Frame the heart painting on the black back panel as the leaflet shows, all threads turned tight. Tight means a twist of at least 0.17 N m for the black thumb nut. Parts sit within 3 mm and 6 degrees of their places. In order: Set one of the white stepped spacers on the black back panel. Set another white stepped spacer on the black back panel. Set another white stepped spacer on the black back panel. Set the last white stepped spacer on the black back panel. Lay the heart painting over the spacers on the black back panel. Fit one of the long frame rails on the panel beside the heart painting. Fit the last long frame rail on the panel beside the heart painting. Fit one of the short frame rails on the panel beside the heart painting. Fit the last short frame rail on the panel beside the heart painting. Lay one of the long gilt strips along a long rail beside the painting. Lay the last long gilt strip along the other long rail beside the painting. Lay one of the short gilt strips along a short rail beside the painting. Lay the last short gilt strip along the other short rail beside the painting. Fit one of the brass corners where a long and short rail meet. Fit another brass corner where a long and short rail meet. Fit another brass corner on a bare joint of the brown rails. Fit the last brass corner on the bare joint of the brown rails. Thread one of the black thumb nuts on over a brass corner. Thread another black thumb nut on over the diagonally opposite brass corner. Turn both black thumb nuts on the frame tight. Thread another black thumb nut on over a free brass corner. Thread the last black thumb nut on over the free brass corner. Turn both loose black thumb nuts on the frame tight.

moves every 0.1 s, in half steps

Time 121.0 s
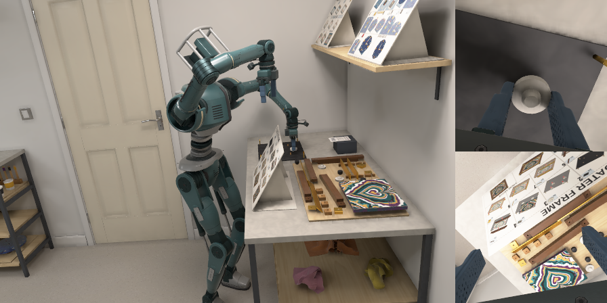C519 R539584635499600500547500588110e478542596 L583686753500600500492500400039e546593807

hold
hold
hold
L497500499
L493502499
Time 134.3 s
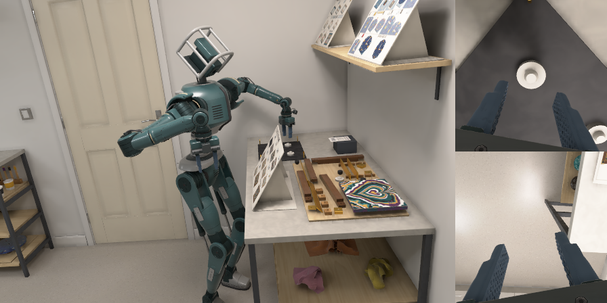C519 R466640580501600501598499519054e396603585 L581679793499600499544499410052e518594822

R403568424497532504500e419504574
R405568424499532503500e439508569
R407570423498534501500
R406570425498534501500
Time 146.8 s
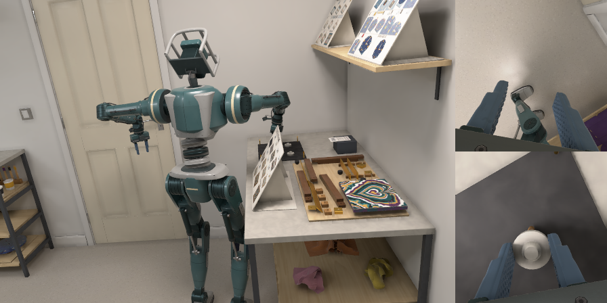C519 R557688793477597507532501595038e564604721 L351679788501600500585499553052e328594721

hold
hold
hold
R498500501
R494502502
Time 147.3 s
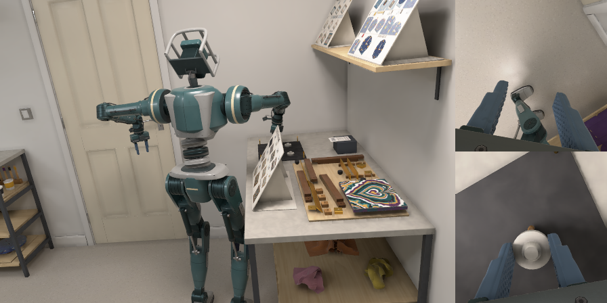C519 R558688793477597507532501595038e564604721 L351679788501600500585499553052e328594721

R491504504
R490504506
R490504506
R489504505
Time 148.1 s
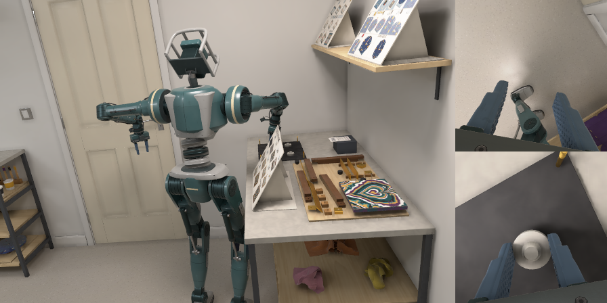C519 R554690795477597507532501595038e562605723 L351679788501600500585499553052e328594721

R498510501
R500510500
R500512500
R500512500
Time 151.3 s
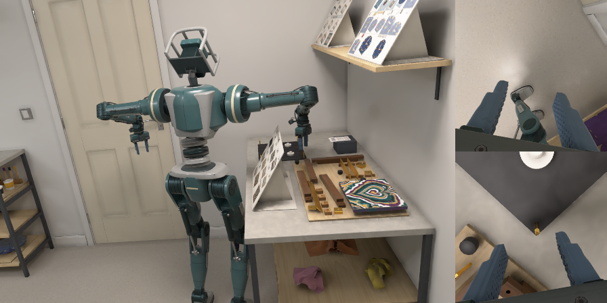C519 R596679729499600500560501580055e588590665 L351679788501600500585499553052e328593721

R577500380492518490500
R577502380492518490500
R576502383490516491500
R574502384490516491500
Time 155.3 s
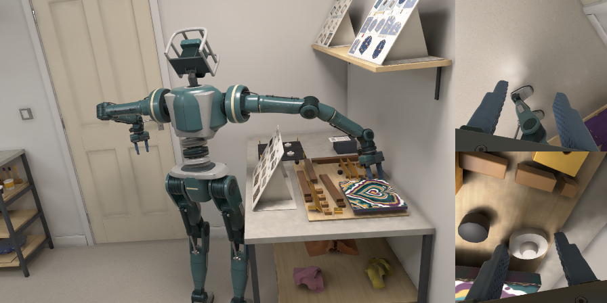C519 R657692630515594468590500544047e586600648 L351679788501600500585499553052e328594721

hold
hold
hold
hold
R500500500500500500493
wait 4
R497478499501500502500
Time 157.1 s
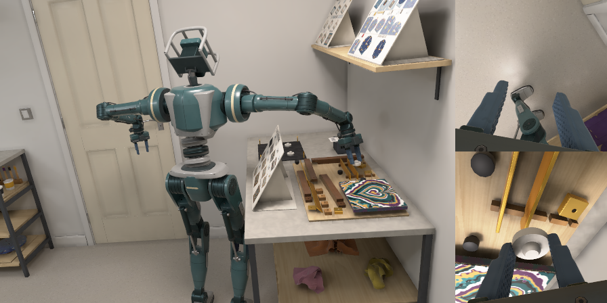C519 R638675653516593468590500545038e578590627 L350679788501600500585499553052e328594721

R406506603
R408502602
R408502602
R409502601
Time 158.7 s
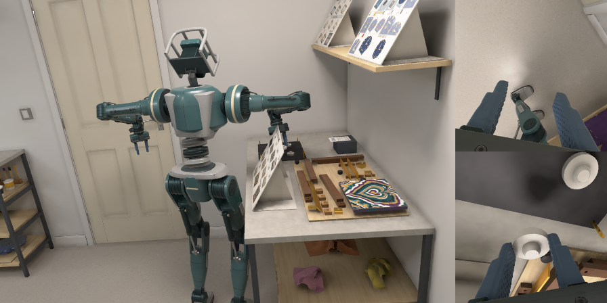C519 R564676738515594468590500544038e584601691 L351679787501600499585499553052e328594721

R434536576
R456546550
R476546527
R493532509
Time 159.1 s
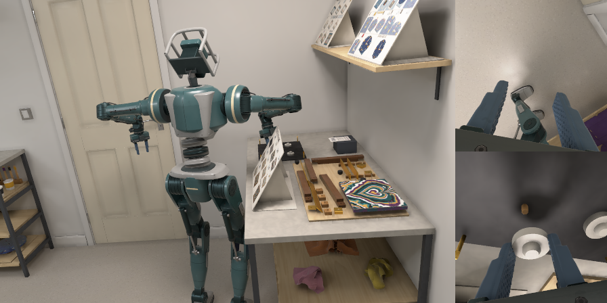C519 R554684750515593468590500544038e576607705 L351679788501600499585499553052e328594721

R499514503
R500502500
hold
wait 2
R499500503
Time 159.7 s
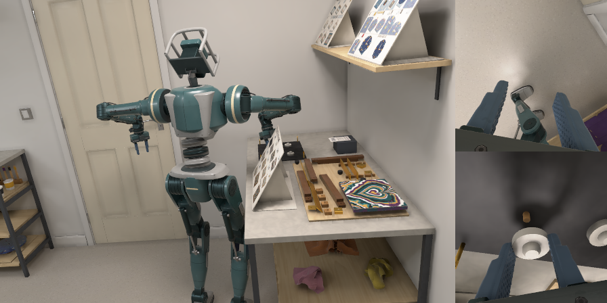C519 R553686750515594468590500544038e576607705 L351679788501600500585499553052e328594721

R498502505
R495504509
R496504510
R496504510
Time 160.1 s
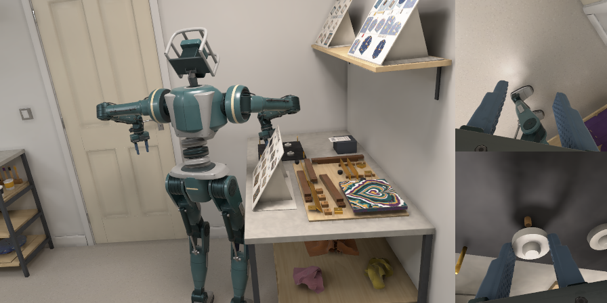C519 R553687752515594468590500544038e575608707 L351679788501600500585499553052e328594721

R496504510
R495504509
R496504510
R497506508
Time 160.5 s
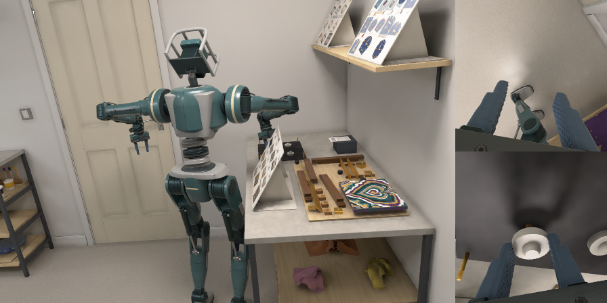C519 R552688754515594468590500544038e573609709 L351679788501600500585499553052e328594721

R496508506
R499510503
R501510502
R501512502
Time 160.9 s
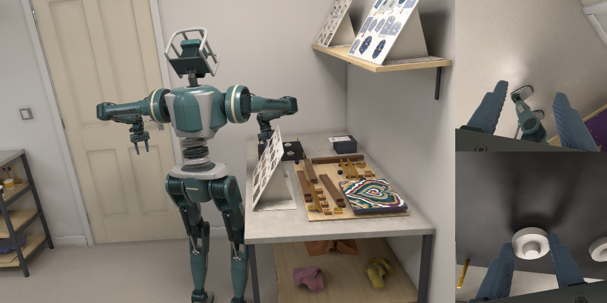C519 R551690755515594468590500544038e572610709 L351679788501600500585499553052e328594721

R500512500
R500510500
R500508500
R500508500
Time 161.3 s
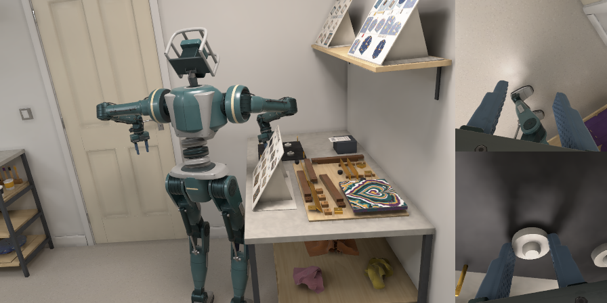C519 R551692755515594468590500544038e572611710 L351679788501600500585499553052e328594721

R500504500
hold
hold
R500500500499502498514
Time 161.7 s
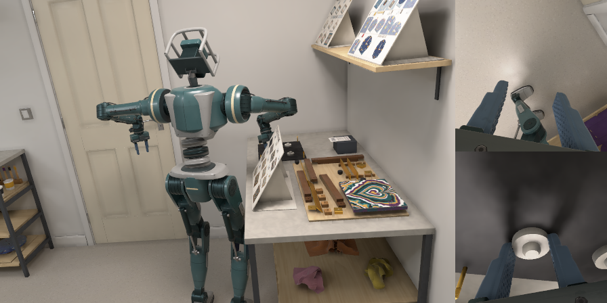C519 R551692755515594468590500544038e572611710 L351679788501600500585499553052e328594721

hold
R500500500500500500500
hold
hold
hold
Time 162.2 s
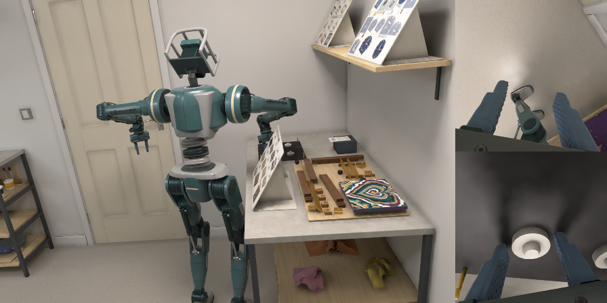C519 R552692755515594468590500544052e571611710 L351679788501600500585499553052e328594721

R498476501 L520482507497486499460
R491448499500496500500 L543460515494470496460
R471424499503488501500 L571436525492454490460
R449416497503478503460 L588422531489442489462
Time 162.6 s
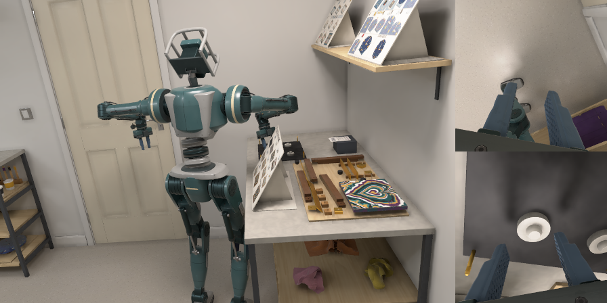C519 R549683755516594470588500547052e573607709 L359671790505600497573499569029e329594725

R423416497506466504460 L596412534488434487500
R403424496507458506460 L599406537490430485500
R392432494507456506460 L592400540494428485500
R389436493506454509500 L589396544497428488500
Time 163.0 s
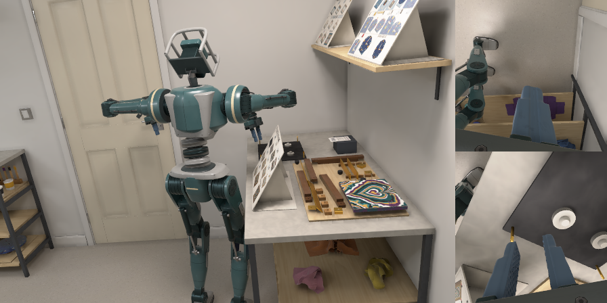C519 R530666754520596480571500570023e571600714 L379651798517598495531499595000e332593735

R387438492506452509500 L593400544499430487500
R383438493506450510500 L600404546500430485500
R383440493505452511500 L598408544501432482500
R382438492502452510500 L591414543502438484500e530476548
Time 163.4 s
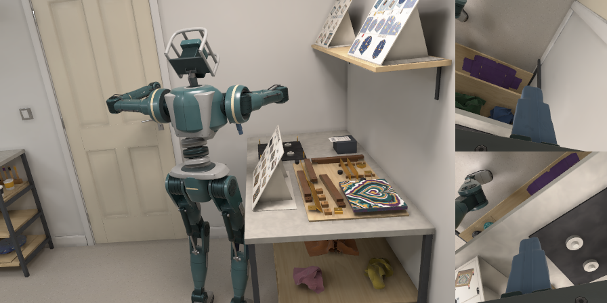C519 R505653753518598491542500591000e562596724 L400630807527596506481499598000e337590746

R384438491502452510500 L572432533504452488500e524476538
R382438492503452512500 L550454523503466492500e520480529
R382438492501452513500e420444543 L524478512502480495500
R382438492500452511500e420438537 L506492504
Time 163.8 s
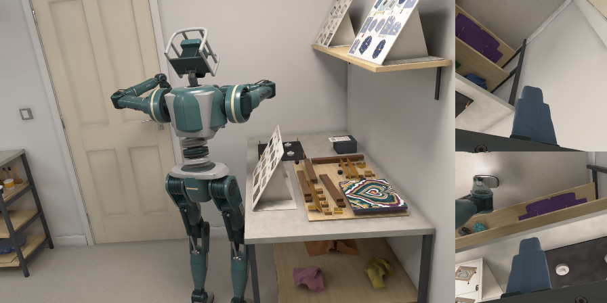C519 R480640751512599498508501600000e546588735 L411619812530594515455499590000e341586753

R380438491500450511500e410450532
R381440490498452512500e412472527
R389442491498454512500
R399446491498458512500e420468511
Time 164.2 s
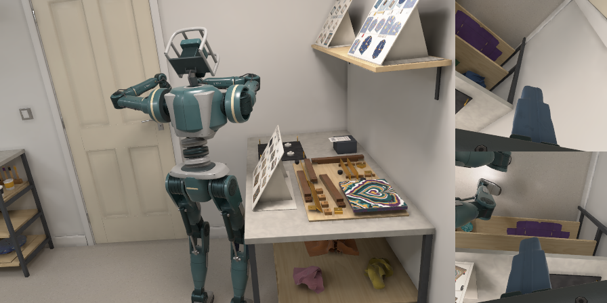C519 R456627750505600501472501596000e526579741 L411619812530594516455499589000e341586753

R421458491497468508500e438458501 L500502500
R446470494498478505500e456470498
R473486498500488504500e480488499
R491496499
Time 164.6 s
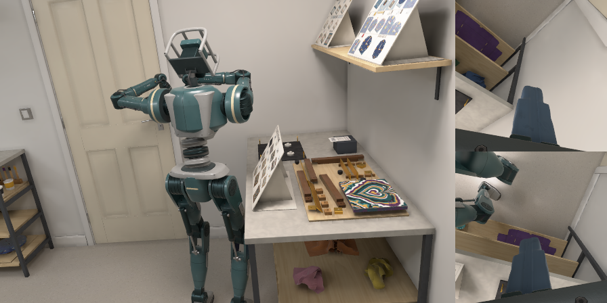C519 R443620748501600500455501589000e516573741 L411619812530594516455499589000e341586753

hold
hold
hold
hold
B498500499
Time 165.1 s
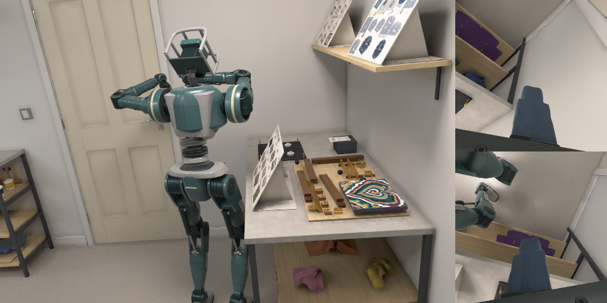C519 R443620748500600500455500589000e517573741 L411619812530594516455499589000e341586753

B493499498
B485497497
B476496495
B468495493
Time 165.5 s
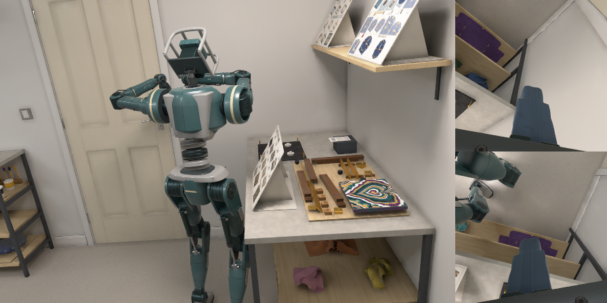C519 R442620743500600500456500590000e516573735 L411619807530594515456500590000e340586748

B460493491
B454492489
B448491488
B443491487
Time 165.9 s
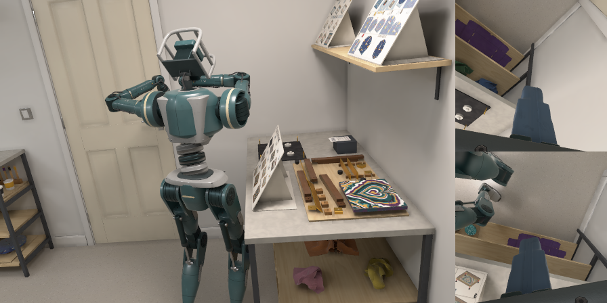C519 R440620724500600500459500591000e514573714 L411619790531594515459499591000e338586733

B437490486
B434490484
B431489484
B430489484
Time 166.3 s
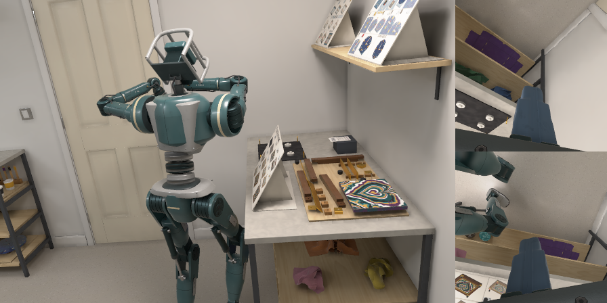C519 R436620698500600500463500593000e509573684 L410619764532594513463499593000e335586711

B428488483
B429489483
B429489484
B431489485
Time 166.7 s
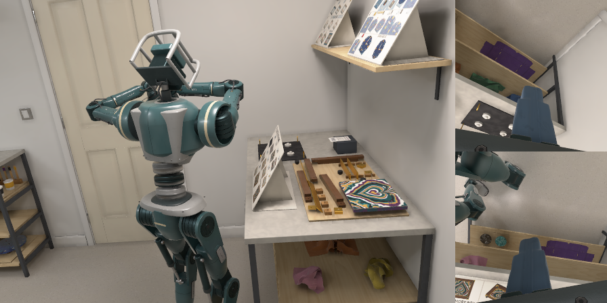C519 R430620669500600500468500595000e502573651 L407619736532594512467499594000e329586686

B434489485
B439490485
B444491486
B449492488
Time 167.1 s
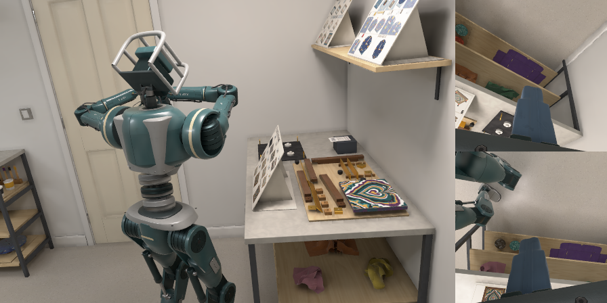C519 R423620643500600500472500596000e495573623 L403619712533594511471499596000e324586666

B455493490
B462494492
B469494493
B478496495
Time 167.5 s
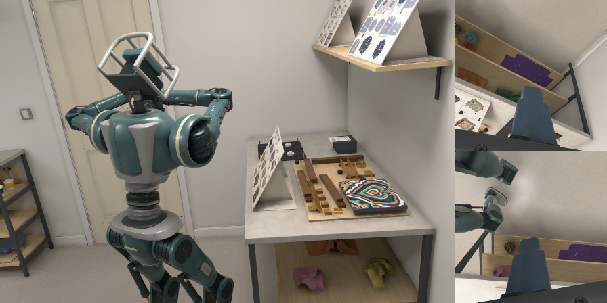C519 R418620627500600500474500597000e489573605 L400619697533594510474499597000e319586652

B486497496
hold
B497497499
B495493498
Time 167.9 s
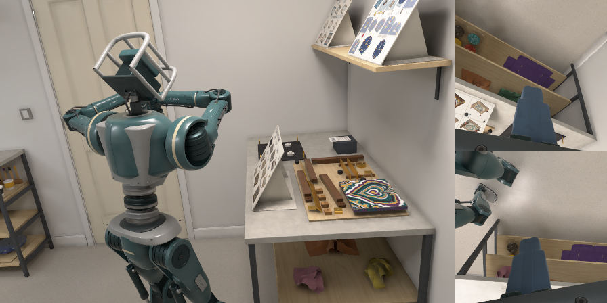C519 R418620624500600500475500597000e488573601 L400619693533594509475499597000e319586649

B490487496
B486481494
B482475493
B479471492
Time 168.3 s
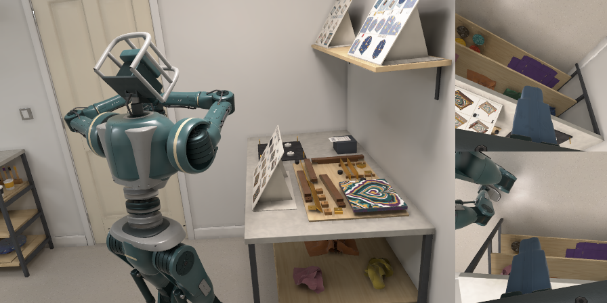C519 R422620615500600500477500597000e492573591 L405619685533594509476500597000e324586642

B477468491
B476466490
B474464489
B474463489
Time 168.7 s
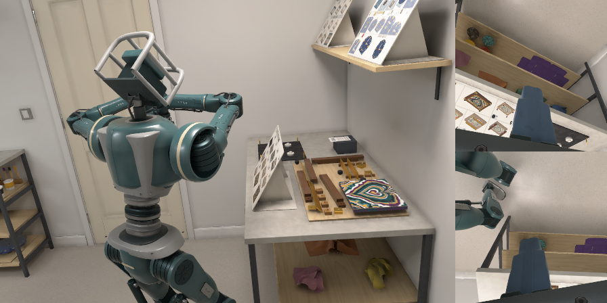C519 R430620599500600500479500598000e499573573 L415619669533594508479499598000e332586628

B474464489
B476466490
B478468491
B480472492
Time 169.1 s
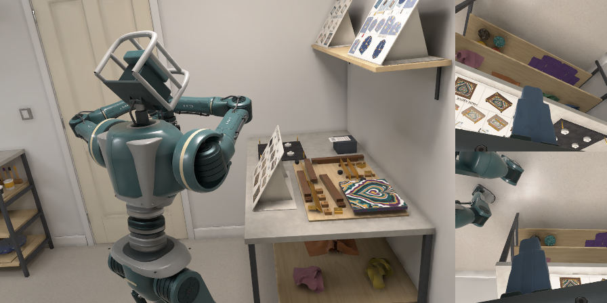C519 R438620581500600500482500598000e506573553 L425619651534594507482499598000e341586614

B483476493
B487481494
B491487496
B495493498
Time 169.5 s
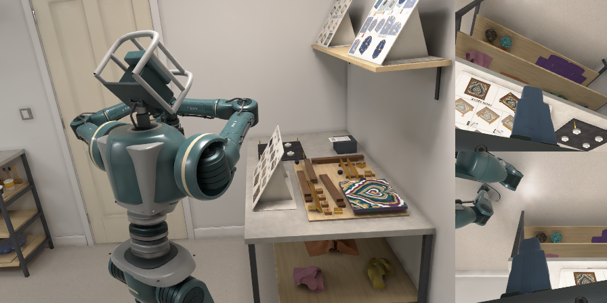C519 R442620570500600500484500599000e510573542 L431619641534594506484499599000e346586605

B498497499
B500496499
B501491498
B502485496
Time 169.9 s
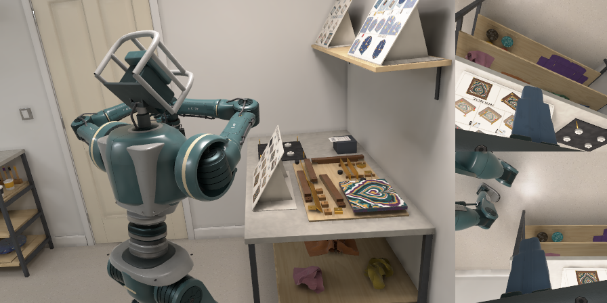C519 R443620569500600500485500599000e512573540 L432619640534594506484499599000e348586604

B502480495
B502475494
B503471493
B504468492
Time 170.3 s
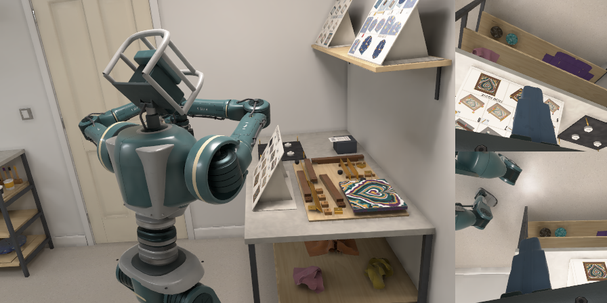C519 R453620563500600500486500599000e521573533 L443619634534594505486499599000e358586600

B504466492
B503464492
B503463491
B504462491
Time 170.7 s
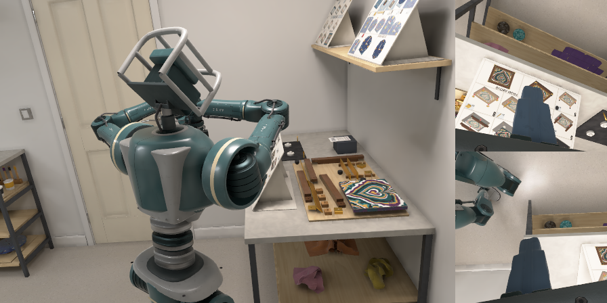C519 R467620554500600500489500599000e534573522 L459619625534594505488499599000e373586593

B504463491
B504464491
B504466492
B504469493
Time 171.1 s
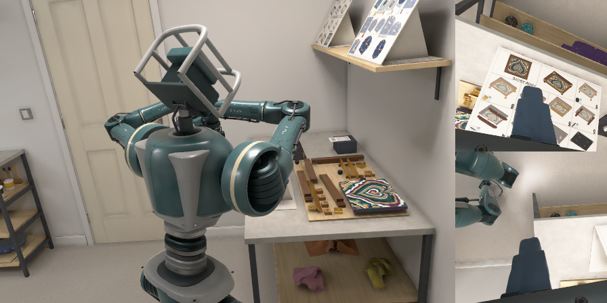C519 R482620545500600500491500600000e548573511 L476619616534594504491499600000e388586586

B503472493
B502476494
B502480495
B502486497
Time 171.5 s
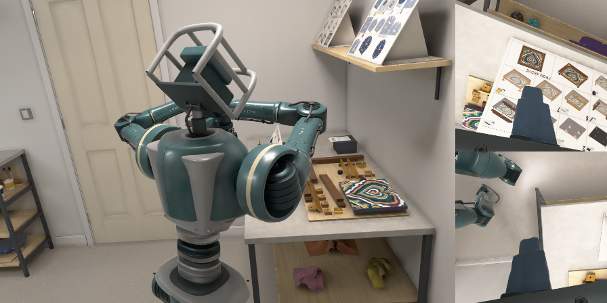C519 R492620538500600500493500600000e557573503 L487619609534594503493499600000e399586581

B501491498
B500496499
B502497499
B508493497
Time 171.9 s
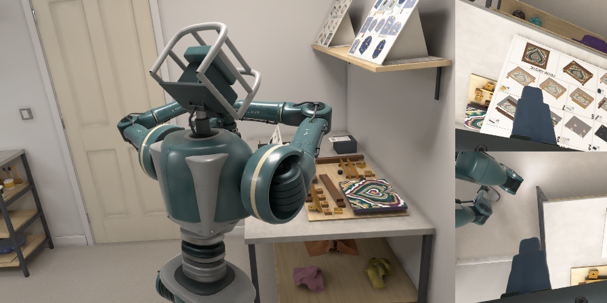C519 R494620536500600500494500600000e559573501 L489619607534594503493499600000e402586580

B514487495
B520482493
B526477492
B530473491
